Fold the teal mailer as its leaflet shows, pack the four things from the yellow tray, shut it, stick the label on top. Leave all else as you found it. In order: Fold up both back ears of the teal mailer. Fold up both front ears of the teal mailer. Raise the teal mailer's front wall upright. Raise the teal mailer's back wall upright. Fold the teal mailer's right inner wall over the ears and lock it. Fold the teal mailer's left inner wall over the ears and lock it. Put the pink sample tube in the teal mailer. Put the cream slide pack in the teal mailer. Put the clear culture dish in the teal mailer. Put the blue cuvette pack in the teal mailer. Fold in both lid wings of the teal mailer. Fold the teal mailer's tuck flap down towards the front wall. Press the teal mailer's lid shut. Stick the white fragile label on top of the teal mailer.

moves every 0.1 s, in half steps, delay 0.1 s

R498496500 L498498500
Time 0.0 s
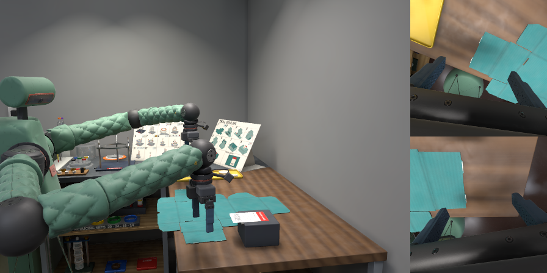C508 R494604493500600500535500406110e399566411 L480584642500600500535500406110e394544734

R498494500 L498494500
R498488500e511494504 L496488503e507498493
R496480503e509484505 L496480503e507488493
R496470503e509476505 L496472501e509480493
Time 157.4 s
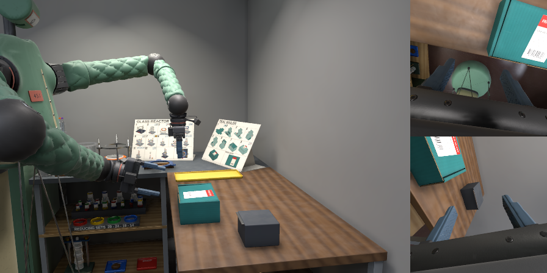C508 R460579526596526512526403504080e405516404 L469573603500600500512500401080e427469712

hold
L498498499
hold
hold
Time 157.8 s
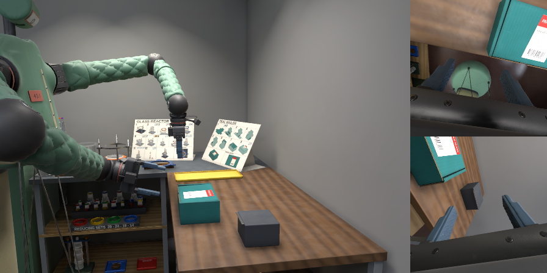C508 R460579526596526512526403504080e405516404 L469573603500600500512500401080e427469712

hold
hold
hold
hold
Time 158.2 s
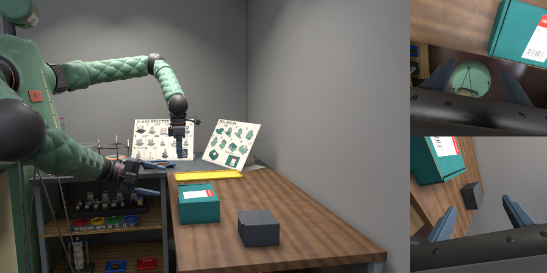C508 R460579526596526512526403504080e405516404 L469573603500600500512500401080e428469712

hold
hold
hold
hold
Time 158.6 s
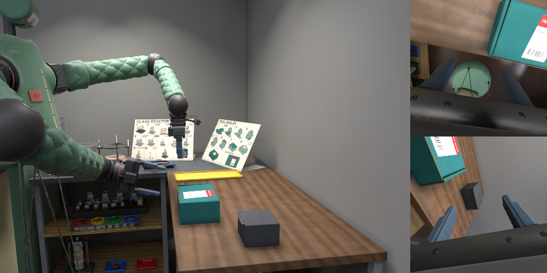C508 R460579526596526512526403504080e405516404 L469573603500600500512500401080e428469712

done
